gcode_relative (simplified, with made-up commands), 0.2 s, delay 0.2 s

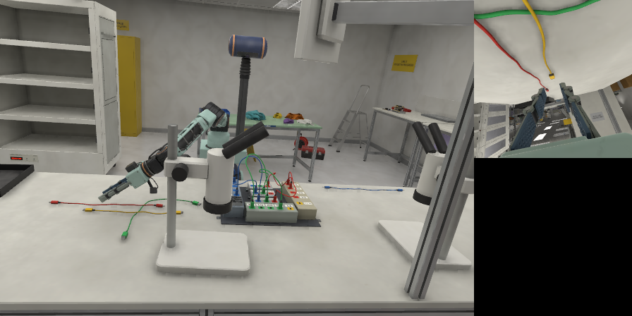R 659 -441 75, 0 -81 -58, 100 0 -1, 36. Base. Camera 1758 -69 606, -95 10 -31, 8 99 8

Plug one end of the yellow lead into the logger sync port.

G91 G1 X0.1 Y-0.2 Z-0.3
